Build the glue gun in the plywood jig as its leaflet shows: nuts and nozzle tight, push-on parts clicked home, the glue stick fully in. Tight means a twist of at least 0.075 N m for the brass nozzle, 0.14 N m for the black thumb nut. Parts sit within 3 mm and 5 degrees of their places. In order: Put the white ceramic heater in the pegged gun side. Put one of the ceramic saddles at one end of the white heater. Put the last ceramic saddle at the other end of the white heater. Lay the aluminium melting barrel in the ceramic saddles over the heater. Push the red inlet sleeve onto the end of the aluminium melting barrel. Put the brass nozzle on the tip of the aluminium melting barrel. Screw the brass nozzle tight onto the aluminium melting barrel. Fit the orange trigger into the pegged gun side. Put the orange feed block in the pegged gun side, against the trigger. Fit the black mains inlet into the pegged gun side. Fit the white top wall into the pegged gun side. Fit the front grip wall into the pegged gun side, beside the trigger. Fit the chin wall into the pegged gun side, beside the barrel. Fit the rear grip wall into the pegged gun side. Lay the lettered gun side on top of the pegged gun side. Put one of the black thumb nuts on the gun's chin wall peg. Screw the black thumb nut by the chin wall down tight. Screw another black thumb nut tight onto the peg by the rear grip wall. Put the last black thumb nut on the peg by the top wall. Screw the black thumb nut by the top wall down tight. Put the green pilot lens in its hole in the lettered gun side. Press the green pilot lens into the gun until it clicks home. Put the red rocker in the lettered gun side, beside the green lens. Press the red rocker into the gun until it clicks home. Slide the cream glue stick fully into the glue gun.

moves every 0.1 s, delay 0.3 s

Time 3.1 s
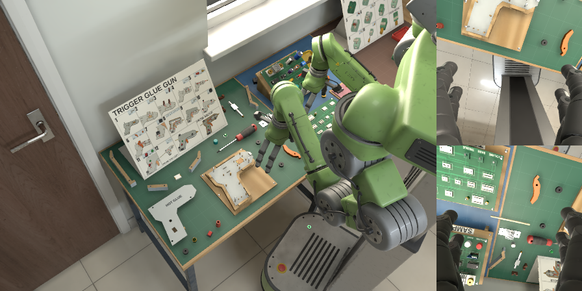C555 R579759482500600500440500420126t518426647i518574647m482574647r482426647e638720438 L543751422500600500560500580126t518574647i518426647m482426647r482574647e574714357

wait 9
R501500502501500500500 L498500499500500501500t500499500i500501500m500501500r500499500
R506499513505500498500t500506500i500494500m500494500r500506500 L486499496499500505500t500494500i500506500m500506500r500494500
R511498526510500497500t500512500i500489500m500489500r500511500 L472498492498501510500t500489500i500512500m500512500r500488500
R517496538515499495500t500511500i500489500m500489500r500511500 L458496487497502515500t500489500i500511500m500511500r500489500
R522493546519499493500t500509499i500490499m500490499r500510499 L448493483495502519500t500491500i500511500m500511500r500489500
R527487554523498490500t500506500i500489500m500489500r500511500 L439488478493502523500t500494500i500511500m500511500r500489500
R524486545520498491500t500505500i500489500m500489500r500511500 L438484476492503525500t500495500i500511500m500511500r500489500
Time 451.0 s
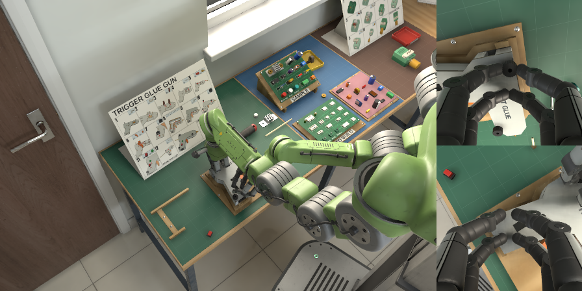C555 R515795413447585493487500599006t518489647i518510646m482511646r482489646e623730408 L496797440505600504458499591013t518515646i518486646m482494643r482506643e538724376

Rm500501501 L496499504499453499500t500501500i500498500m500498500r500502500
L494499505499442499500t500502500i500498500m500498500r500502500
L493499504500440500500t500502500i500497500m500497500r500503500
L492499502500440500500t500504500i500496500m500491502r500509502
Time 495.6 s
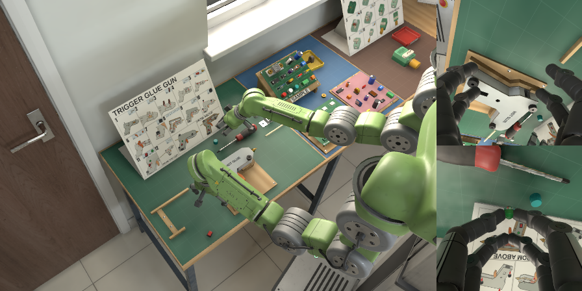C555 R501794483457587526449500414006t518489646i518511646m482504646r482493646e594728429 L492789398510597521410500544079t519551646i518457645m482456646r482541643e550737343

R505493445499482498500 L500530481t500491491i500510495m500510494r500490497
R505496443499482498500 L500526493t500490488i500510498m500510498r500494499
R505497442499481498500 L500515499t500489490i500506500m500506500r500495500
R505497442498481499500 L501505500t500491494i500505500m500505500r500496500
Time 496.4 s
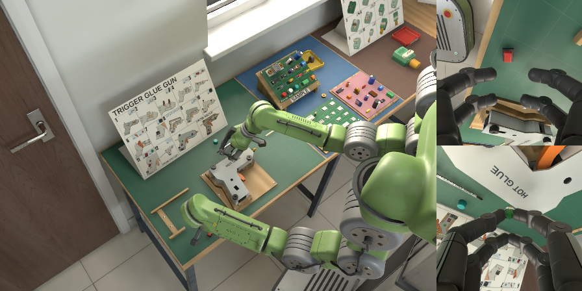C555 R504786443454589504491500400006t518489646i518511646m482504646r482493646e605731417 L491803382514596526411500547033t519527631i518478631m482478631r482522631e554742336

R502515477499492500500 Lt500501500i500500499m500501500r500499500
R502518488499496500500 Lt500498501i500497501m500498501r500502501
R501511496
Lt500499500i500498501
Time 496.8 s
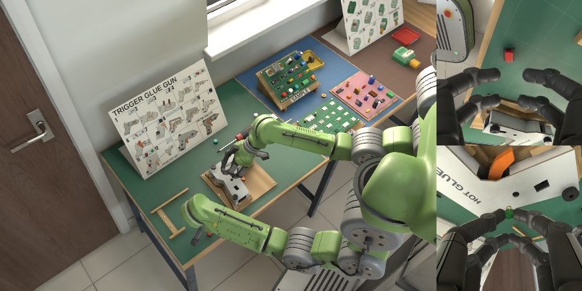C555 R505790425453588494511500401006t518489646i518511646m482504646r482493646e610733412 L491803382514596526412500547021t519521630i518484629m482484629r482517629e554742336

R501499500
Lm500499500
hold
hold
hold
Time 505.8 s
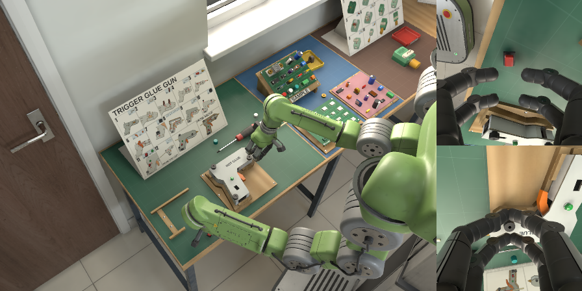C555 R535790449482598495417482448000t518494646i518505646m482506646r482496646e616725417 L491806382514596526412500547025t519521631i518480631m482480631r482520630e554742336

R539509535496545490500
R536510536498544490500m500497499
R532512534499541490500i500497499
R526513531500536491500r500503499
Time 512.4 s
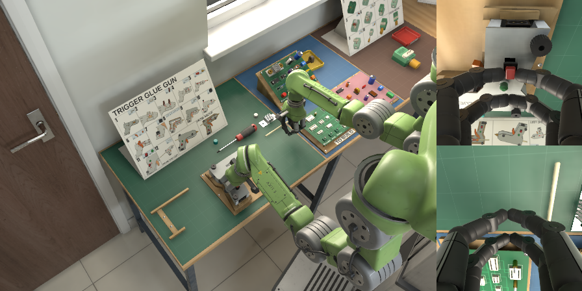C555 R569801484505600493439509579000t518492645i518505646m482507646r482494645e614720430 L510798421483596524421501439010t518513631i518487631m482494630r482506630e564738342

L500504499
Ri500496498 L501504499
L501504498i500508496r500493496
L502505498t500494497i500510495m500509495r500491495
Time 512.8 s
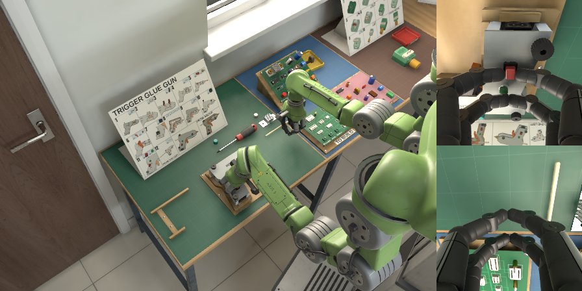C555 R569801484505600493439508579000t518492645i518505646m482507646r482494646e614720430 L510800421482596524421501439010t518513631i518487631m482494630r482506630e564739342

L502507497t500493496i500511494m500510494r500490494
L502508497t500492496i500513493m500511493r500489493
Rr500504499 L502509497t500491495i500514492m500513492r500487492
L502509497499500500500t500490495i500515491m500514491r500486491
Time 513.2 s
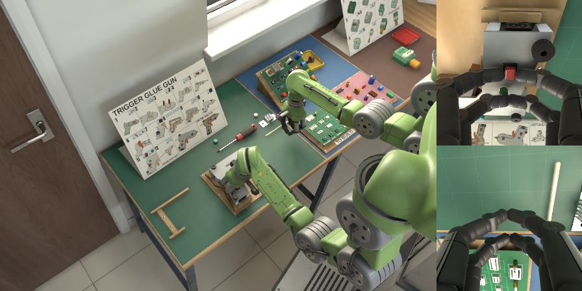C555 R569801483505600493439508579000t518492645i518505646m482507646r482494646e614720430 L510800421482595524421501439010t518513630i518487630m482494630r482506630e564739342

Rm500496499
Li500515492
hold
hold
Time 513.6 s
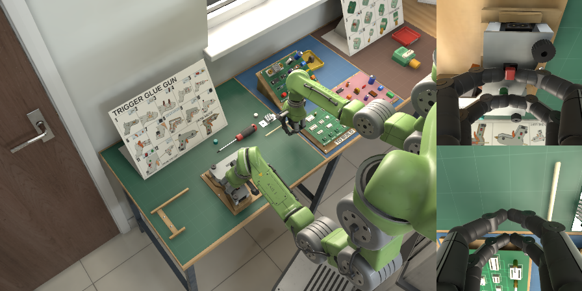C555 R569801483505600493439508579000t518492645i518505646m482507646r482494646e614720430 L510800421482595524421500439010t518513630i518487630m482495630r482505630e564739342

L502509497
L502510497
L502511496
L502512496
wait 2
L501506497
L501501498
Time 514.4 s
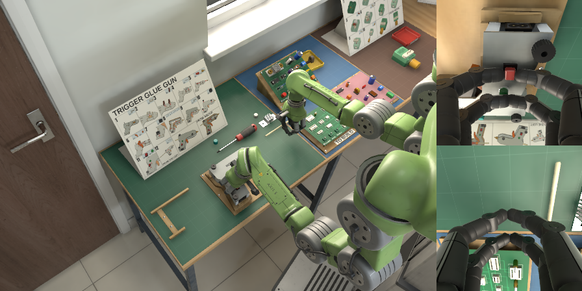C555 R570801483505600493439508579000t518492645i518505646m482507646r482494646e614720430 L510800421482595524421500439010t518513630i518487630m482495629r482505630e564739342

L500500499
hold
hold
L501501499
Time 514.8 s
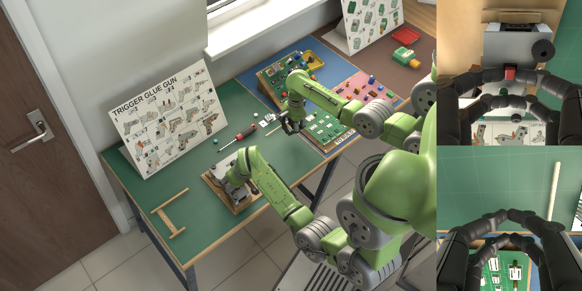C555 R569801484505600493439509579000t518492645i518505646m482507646r482494646e614720430 L510800421482596523421500439010t518513630i518487630m482495629r482505630e564739343

Lt500492496i500512494m500510494r500490494
Lt500497498i500504498m500504498r500496498
L501500499t500501500i500499500m500499500r500501500
Lt500502500
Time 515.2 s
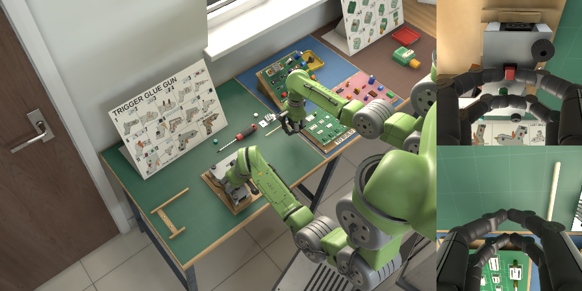C555 R569801483505600493439508579000t518492645i518505646m482507646r482494646e614720430 L510800421482596523421500439010t518513631i518487631m482495629r482505630e564739343

Lt500503500i500498500m500499499r500501499
Lt500503500i500497500m500498499r500502499
Rt500505498i500493497m500493496r500507496 Lt500506500i500494500m500492500r500508500
Rt500512494i500483490m500482489r500518489 Lt500506500i500493500m500489501r500511501
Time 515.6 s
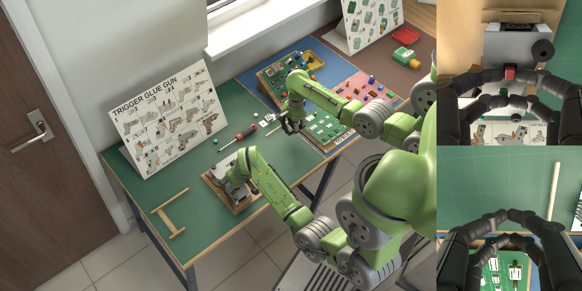C555 R569801484505600493439509579000t518492645i518504645m482506646r482495646e614720430 L510800421482596523421500439012t518514630i518486630m482493630r482507630e564739342

Rt500513492i500481488m500481487r500519487 L500499499
Rt500505496i500492495m500491495r500508495 L500497499t500501501
Rt500498500i500503501m500502501r500498501 L500495499t500499500
Rt500498500i500504502m500503501r500497501 L501494499i500501500m500499500r500501500
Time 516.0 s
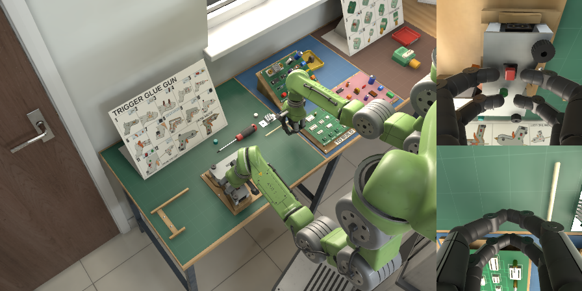C555 R569801484505600493439508579000t518493644i518501644m482504644r482497644e614720430 L510800421482596523421500439025t518521630i518480630m482484630r482516630e564739342

Rt500498500i500503501 L501493499501500501500t500495500i500503500m500503500r500497500
L501493499503500502500t500494500i500505500m500505500r500495500
Rt500508496i500490494m500489494r500511494 L501493498504500503500i500505500r500495500
Rt500517491i500478486m500478486r500522486 Lt500497500i500505500m500505500r500495500
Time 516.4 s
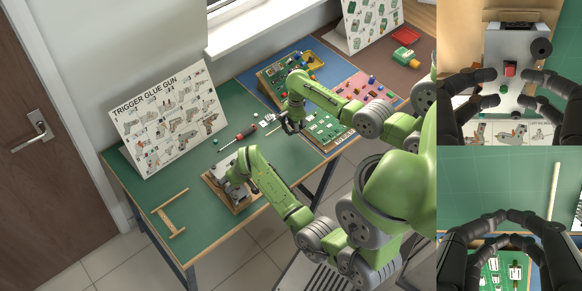C555 R569801484505600493439509579000t518490645i518504645m482507645r482493645e614720430 L510798421482596523421500439025t518520630i518479630m482482630r482518631e564738342

Rt500519489i500475483m500475483r500525483 Lt500498500i500505500m500505500r500495500
Rt500512495i500484491m500484491r500516491 Lt500497500i500505500m500505500r500495500
Rt500504498i500493497m500494497r500506497 Lt501497500i500505500m500505500r500495500
Rt500497501i500503502m500504502r500496502 L500500499t501496500i500505500m500505500r500495500
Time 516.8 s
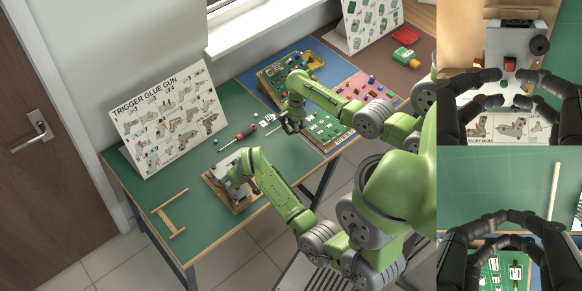C555 R569801483505600493439508579000t518493643i518503643m482505643r482495643e614720430 L510796421479594527421500439012t518513631i518486630m482488630r482512631e566739340

L500501499t500496500i500505500m500505500r500495500
Lt500496500i500505500r500497500
Rt500504499i500495498m500495498r500505498 Lt500496500i500504500
Rt500513495i500482491m500482491r500518491 Lt500499499i500502499m500504498r500496498
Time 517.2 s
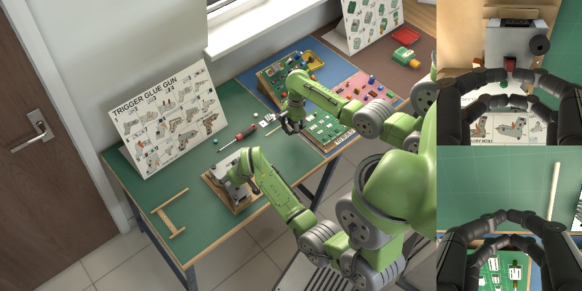C555 R569801484505600493439509579000t518490644i518505645m482508644r482492644e614720430 L510796421479594527421500439001t519509631i518492631m482493631r482507631e566739340

Rt500520489i500473482m500472483r500528483 Lt500498498i500503498m500506497r500494497
Rt500512493i500482489m500482490r500518490 Li500504498
Rt500505498i500492496m500492497r500508497
Rt500498501i500502501m500502501r500498501
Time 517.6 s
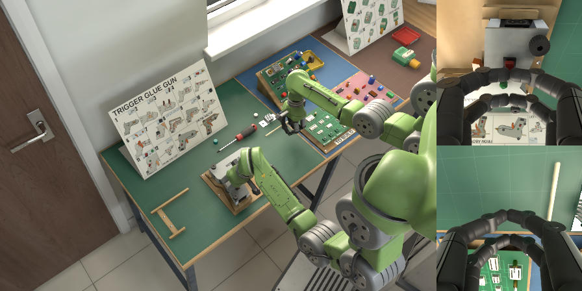C555 R569801484505600493439509579000t518492644i518503644m482506644r482495644e614720430 L510797421479594527421500439000t519507630i518494630m482494631r482506632e566739340

Rt500498501i500502501 Li500503498m500504497r500495497
hold
Rt500503498i500495498m500495498r500505498 Lr500496497
Rt500512494i500483490m500483491r500517491 Lt500499499
Rt500519489i500474482m500474483r500526483
Rt500512494i500483490m500483490r500517490 Li500502499m500504498
Rt500504498i500493497m500493497r500507497 Lm500503498
Rt500497501i500503501m500503501r500497501 Lr500497498
Ri500503501m500503501r500497501 L500500498
Ri500502501m500502501 L500501498
Rt500505499i500493498m500493498r500506498 L500503499
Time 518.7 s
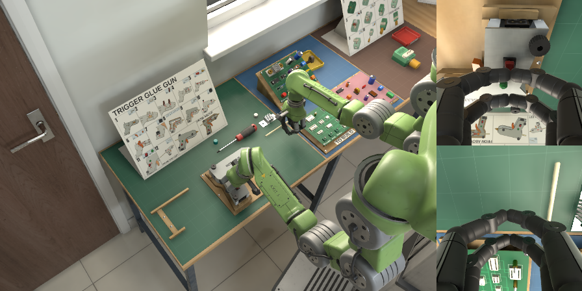C555 R569801484505600493439509579000t518491644i518504644m482507644r482494644e614720430 L510797421479594527421500439000t519507630i518494630m482494631r482506631e566739340

Rt500514494i500481490m500481490r500519490 L501504500m500503498
Rt500520489i500473482m500473483r500527483 L501504499
Rt500512494i500483490m500483491r500517491 L501505498t500494497i500508495m500510494r500490494
Rt500504498i500493496m500494497r500507497 L501507498t500490494i500515490m500517488r500483488
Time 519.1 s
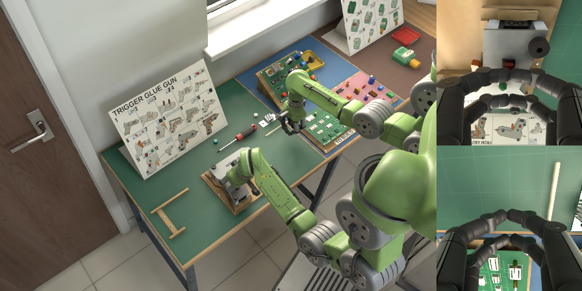C555 R569801484505600493439508579000t518492644i518503644m482506644r482495644e614720430 L510797421479594527421500439000t519507630i518494630m482494631r482506631e566739340

Rt500498501i500502501m500502501r500498501 L501508498t500488492i500518487m500520485r500480485
Rt500498501m500502501r500498501 L501508498t500489493i500517488m500519486
Li500517489
Rt500504498i500494497m500494497r500506497
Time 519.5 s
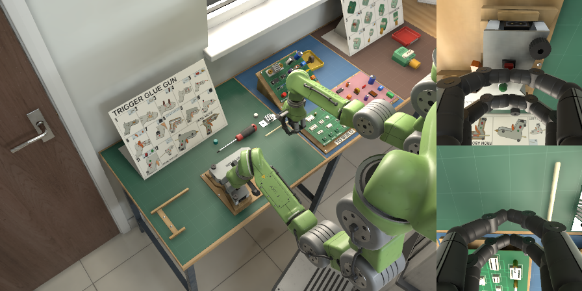C555 R569801483505600493439508579000t518492644i518504644m482507644r482494644e614720430 L510798421479594527421500439000t519505628i518495628m482495630r482505630e566739340

Rt500512493i500483490m500482490r500518490 Lm500520486r500480486
Rt500518489i500475482m500474483r500526483 Lt500489494
Rt500510494i500484491m500484491r500516491
Rt500503499i500495498m500494498r500506498
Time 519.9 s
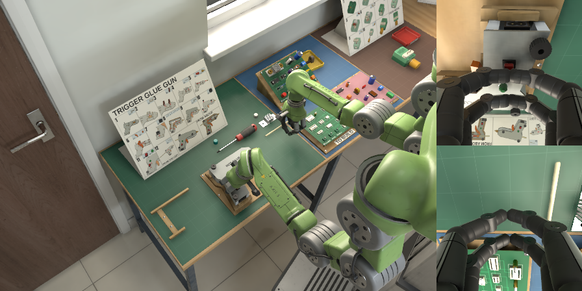C555 R569801484505600493439508579000t518492644i518503644m482506643r482495643e614720430 L510798421479594527421500439000t519505628i518495628m482495630r482505630e566739340

Rt500497501i500503502m500502502r500497502
Rt500497501i500503502m500502501
hold
Rt500507497i500490495m500491495r500509495
Rt500516492i500478487m500479488r500521487
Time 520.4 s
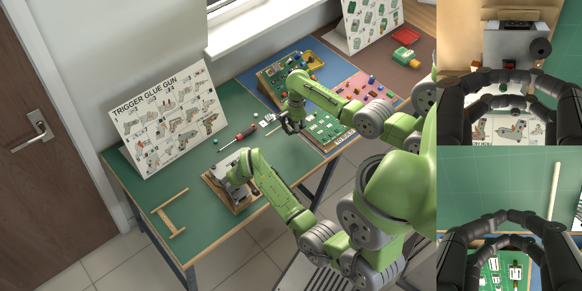C555 R569801484505600493439508579000t518491644i518504644m482507644r482494644e614720430 L510798421479594527421500439000t519505628i518495628m482495630r482505630e566739340

Rt500519490i500474483m500475484r500526483
Rt500512494i500483490m500483491r500518490
Rt500505498i500492496m500493497r500508497
Rt500497501i500502501m500503502r500498502
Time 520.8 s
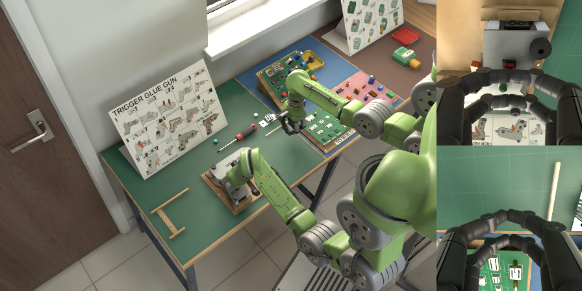C555 R569801484505600493439508579000t518493643i518503644m482505642r482495643e614720430 L510798421479594527421500439000t519505628i518495628m482495630r482505630e566739340

Rt500497501i500503501m500503502r500497501
Ri500502501
Rt500503499i500496498m500497498r500503498
Rt500512495i500483492m500484492r500516492
Rt500519490i500474483m500474484r500527484
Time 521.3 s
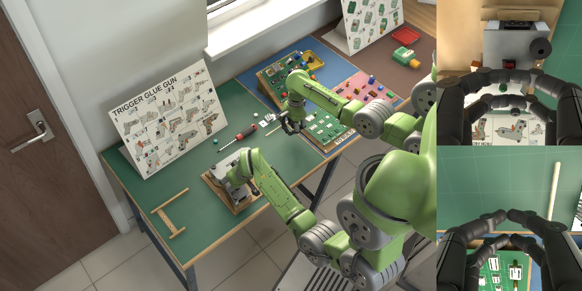C555 R569801484505600493439508579000t518490644i518506645m482508645r482492644e614720430 L510798421479594527421500439000t519505628i518495628m482495630r482505630e566739340

Rt500513494i500481489m500481490r500519490
Rt500506498i500491496m500491497r500508497
Rt500498500i500502501m500502501r500498501
Rt500498500i500502501m500502501r500498501
hold
Rt500502499i500497498m500496498r500503498
